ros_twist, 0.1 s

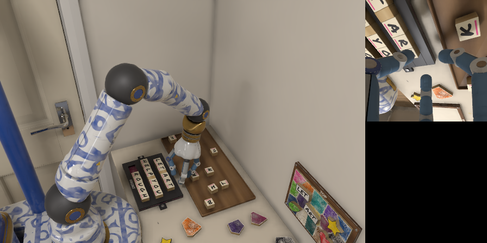R 395 169 64, -25 -12 -96, 70 -71 -10, 38, tips 0 -27 147, 24 14 146, -24 14 147. Camera 203 -620 934, 19 76 -62, 97 -25 -1

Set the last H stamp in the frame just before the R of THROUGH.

twist: {linear: {x: 0.203, y: -0.110, z: -0.012}, angular: {x: -0.71, y: 0.06, z: -1.81}}
gripper: {position: 0.039}
thumb: {thumb_x: 0.000, thumb_y: 0.000, thumb_z: 0.000}
index: {index_x: 0.000, index_y: 0.000, index_z: 0.000}
middle: {middle_x: 0.000, middle_y: 0.000, middle_z: 0.000}
